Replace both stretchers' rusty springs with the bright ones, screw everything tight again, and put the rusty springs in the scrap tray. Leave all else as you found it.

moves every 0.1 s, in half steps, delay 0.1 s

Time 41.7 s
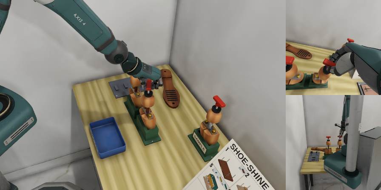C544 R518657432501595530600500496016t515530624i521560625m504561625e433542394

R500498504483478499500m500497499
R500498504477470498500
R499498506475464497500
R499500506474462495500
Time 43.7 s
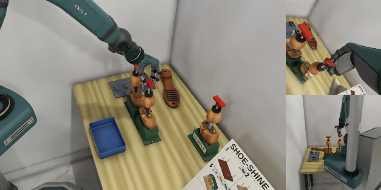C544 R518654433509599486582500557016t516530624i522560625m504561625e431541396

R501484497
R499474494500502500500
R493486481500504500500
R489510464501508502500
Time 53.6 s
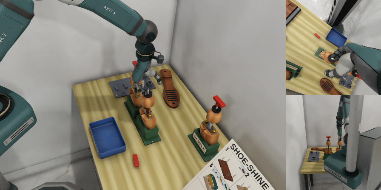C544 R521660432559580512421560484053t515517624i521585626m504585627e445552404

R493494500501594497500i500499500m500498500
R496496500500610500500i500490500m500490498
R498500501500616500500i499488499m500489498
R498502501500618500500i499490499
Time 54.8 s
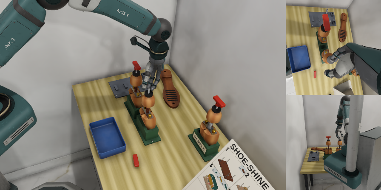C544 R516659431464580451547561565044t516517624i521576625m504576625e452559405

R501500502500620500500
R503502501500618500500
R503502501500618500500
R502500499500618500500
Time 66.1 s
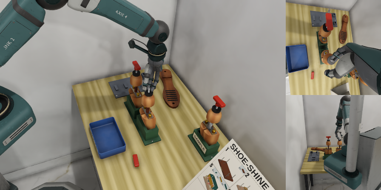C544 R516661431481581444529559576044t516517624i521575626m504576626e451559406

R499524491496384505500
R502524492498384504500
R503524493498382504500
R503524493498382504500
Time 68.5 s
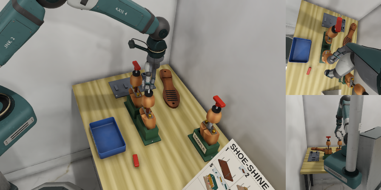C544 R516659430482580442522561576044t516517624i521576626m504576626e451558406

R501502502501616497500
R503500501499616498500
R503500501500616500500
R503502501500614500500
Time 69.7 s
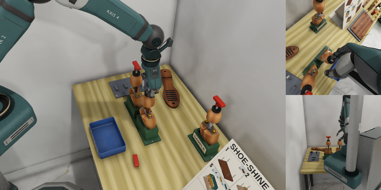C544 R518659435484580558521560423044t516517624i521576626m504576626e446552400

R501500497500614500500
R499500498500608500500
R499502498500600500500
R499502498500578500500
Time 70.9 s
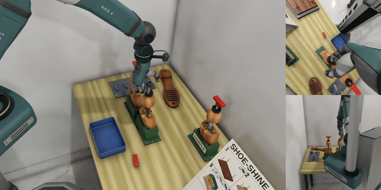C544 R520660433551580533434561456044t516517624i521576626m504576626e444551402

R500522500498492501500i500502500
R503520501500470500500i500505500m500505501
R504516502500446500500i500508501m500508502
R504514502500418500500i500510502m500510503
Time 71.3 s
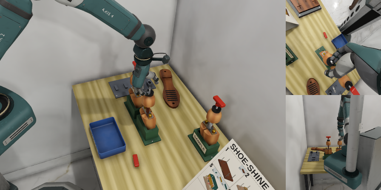C544 R520662433547580538438560450037t516517624i521569624m504569623e445552402

R505514504500398500500i500512502m500512503
R503514505500388500500i500513502m500513503
R501516506500384500500i500514502m500514503
R501516506500382500500i500515502m500515504
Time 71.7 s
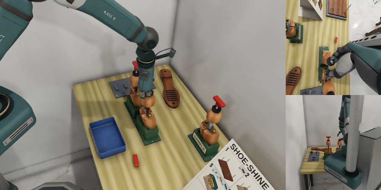C544 R519662434512580559484560422038t516517624i521570624m504570623e446552401

R499518506500382500500i500515502m500515504
R497518507500382500500i501516501m500516503
R495520508500382500500i501516501m500516503
R494520506498384501500i501517501m500517503
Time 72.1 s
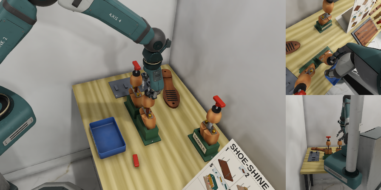C544 R517662434464580548549560437040t516517624i521572625m504572624e449555400

R493520504499384503500i500517501m500517503
R493522504499382503500m500517503
R492522503499382503500i500517501m500517503
R491522501498382504500
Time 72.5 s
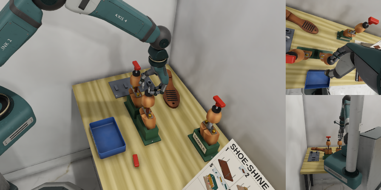C544 R516661433441581504581559495042t516517624i521574625m504574625e452558402

R492522498498382504500i501518501m501517503
R493524497498382504500i501518500m501517502
R492524495496382505500
R494524494496384505500m500517502
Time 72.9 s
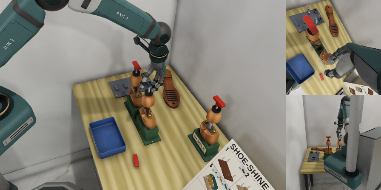C544 R516661431460581458557558558043t516517624i521575625m505576625e452559405

R496524493496384505500i500517500
R496524493496382505500
R497524492496382505500
R500526493496382505500
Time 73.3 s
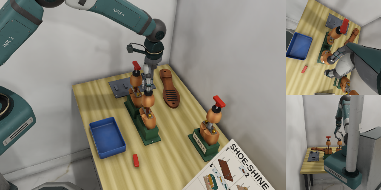C544 R517661431507580441495559580044t516517624i521576625m504577625e450558406

R502526492496384505500
R504526491498384504500m499515502
R505526492498384504500i500517500
R506526494498386504500
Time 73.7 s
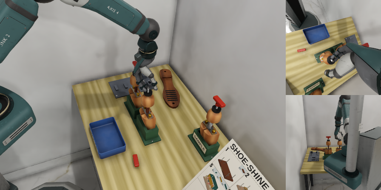C544 R519661431550579465436561547044t516517624i521576625m504576625e447555406

R507524496498394501500
R506522499500416500500i500517501
R507516500500442500500m500515503
R510504501500470500500
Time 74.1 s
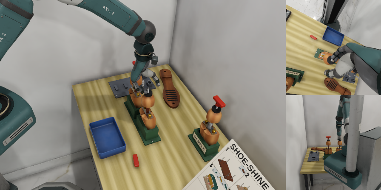C544 R520661432560580507421560491045t516517624i521577625m504577625e445552404

R510496501500496500500
R503494501500530500500i501512500m500509501
R494494499501560497500i501507499m500505500
R492496498501586497500i500502499m500501499
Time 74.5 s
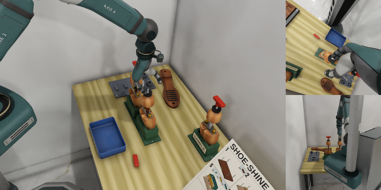C544 R521659432559580508420559488055t516517624i521587627m504587628e445552404

R494498499500604500500i500498499m500496499
R497500502500614500500i500490500m500490498
R499502503500616500500i500489500m500490499
R499502503500614500500i500491500m500492499
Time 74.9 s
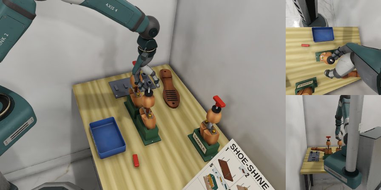C544 R519658430550580467433560544053t516517624i521586626m504584627e446554405

R498502501500616500500
R498502501500616500500i500498500
R498502501500614500500
R501500502500614500500
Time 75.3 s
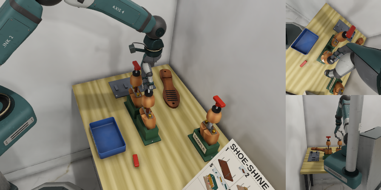C544 R517659430507580440489560579045t516517624i521577626m504576626e449557406

R501502502500616500500
R501502502499614498500
R501502502499614498500
R501500502499616498500
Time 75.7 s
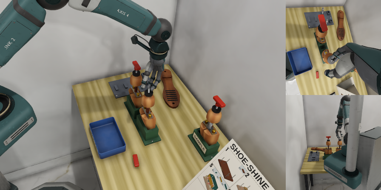C544 R516659431460579455552561560044t516517624i521577626m504576626e452559404

R503500501499616498500
R503502501500614500500
R503502501500614500500
R503500501500616500500
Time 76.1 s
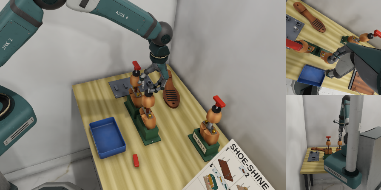C544 R515659433439580500580561499044t516517624i521577626m504576626e451557402

R502500499500616500500
R502502499500614500500
R502502499500616500500
R500502500500616500500
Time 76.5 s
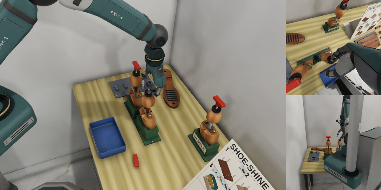C544 R517659434461580546552560439044t516517624i521577626m504576626e448554400

R499500498500614500500
R501502497500614500500
R501502497500614500500
R499502498500610500500
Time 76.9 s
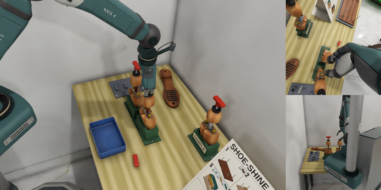C544 R519659434509580559488560421044t516517624i521577626m504576626e445551400

R499500498500600500500
R499500498500576500500
R499500498500552500500
R500502500500528500500
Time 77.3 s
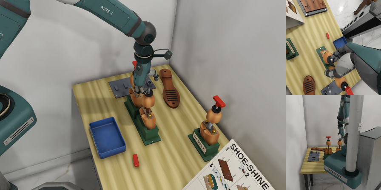C544 R520659433546580539440560448044t516517624i521577626m504576626e443550402

hold
R500500500
hold
R500502500
R500510500
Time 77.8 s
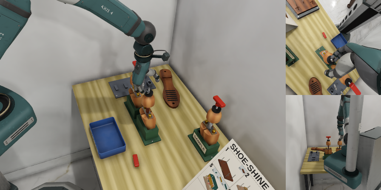C544 R520659433550580533434560456044t516517624i521577626m504576626e443551402

R500516500
R500520500500498500500
R500522500498490501500i500502500
R503520501498470501500i500505500m500505501
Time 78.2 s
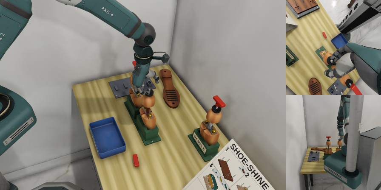C544 R520661433550580534434561456040t516517624i521572625m504572624e444551402

R504518502500446500500i500508501m500508502
R504516502500418500500i500510502m500510503
R505514504500398500500i500512502m500512503
R503514505500388500500i500513502m500513503
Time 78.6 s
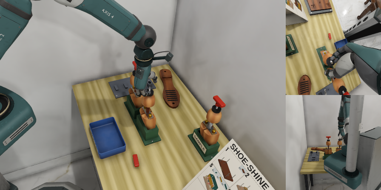C544 R519662433534580549454560434037t516517624i521569624m504569623e445552401

R501516506500384500500i500514502m501514503
R501516506500382500500i500515502m501515503
R499518506500382500500i500515502m501515504
R497518507500384500500i500516501m500516503
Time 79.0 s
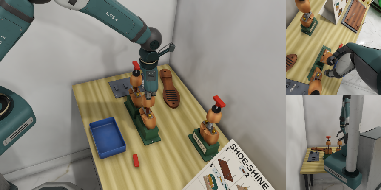C544 R518662434486580559518560422039t516517624i521571625m504572624e448553400

R497520507500384500500i499516501m500516503
R496520505498384501500i499517501m500516503
R493522504499382503500m500517503
R492522503499382503500i500517501m501517503
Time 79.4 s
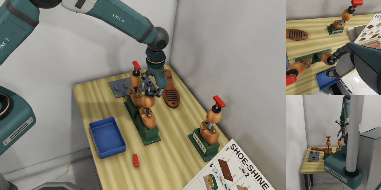C544 R517661434448580529571560463041t516517624i521573625m504574624e451556401

R492522503499384503500
R492522503498384504500i500517501m501517503
R493524500498384504500
R492524498498382504500i501518500m500517503
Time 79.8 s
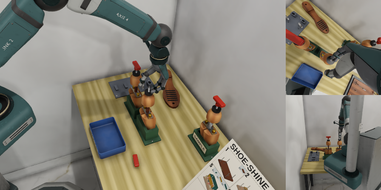C544 R516661432445581479576559529042t516517624i520574625m504575625e452559403

R491524496496382505500m500518503
R492524495496384505500
R494526494496382505500i502517500
R496526493496382505500m500517502
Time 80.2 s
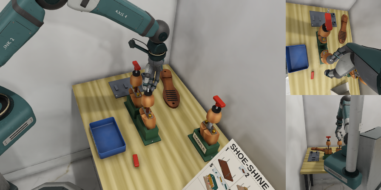C544 R517661431481581445530558576044t516517624i520576625m504576626e451559406

R497526492494384506500i502516501
R497526492494384506500
R499526491496382505500
R501526490496382505500i502516501
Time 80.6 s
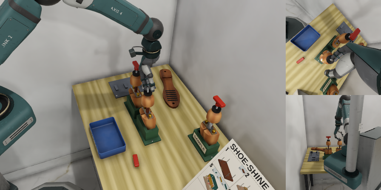C544 R518661431530580448464560571044t516517624i521577625m504576626e448556407

R502526492498386504500
R503526493498398504500m499517501
R504524495499416503500i503516501
R507516496499444503500
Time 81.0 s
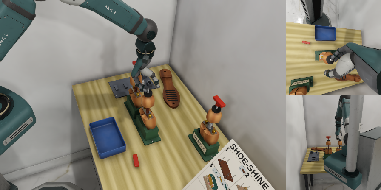C544 R519661432558580484423561522044t516517624i521576625m504576626e446553405

R510504496500472500500
R505496497500488500500i503514500
R498490497i502511500m500509501
R496492498i501506499m500504500
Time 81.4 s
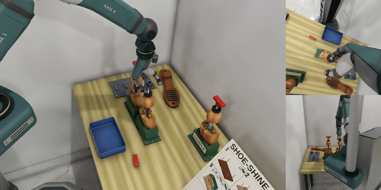C544 R521659432560580500420560500053t516517624i522584627m504586626e445552404

Ri500500499m500499500
Ri499491499m500489499
Ri498488500m500487499
Ri498490500
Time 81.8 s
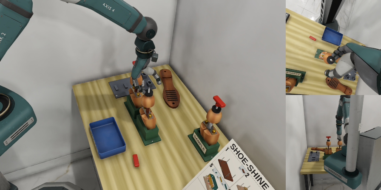C544 R520658432560580500420560500055t515517624i523587626m504587627e444552404

Ri499494500
hold
R498502501501508497500t500498500i500501500m500501500
R496502505503526493500
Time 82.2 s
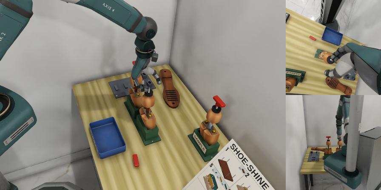C544 R520658432560580500420560500045t515517624i521577626m504577626e444551404

R493502507506550491500
R492502510511576488500
R493504511517594485500
R496504509524604485500
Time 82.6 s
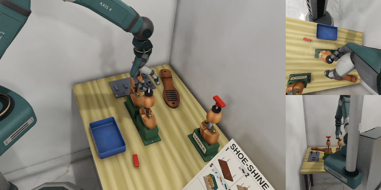C544 R519658432562576482429564530048t515515624i521578626m504578626e442550404

R500502507528608488500
R501502506531606490500
R503504505536606489500
R504504502540606492500
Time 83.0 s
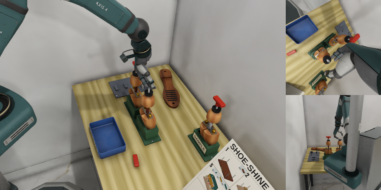C544 R518659433543578454481558579048t515515624i521578626m504578626e440549403

R504502500543604494500
R503502498546602495500
R502504496551600494500
R500506493554598497500
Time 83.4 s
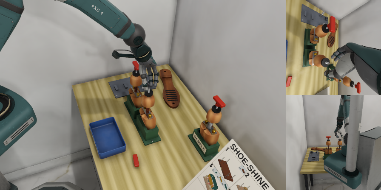C544 R518660433511591460549530582048t515515624i521578626m504578626e439547400

R499508491556592498500
R501518490554584499500
R499526491545566500500
R499534494526536500500
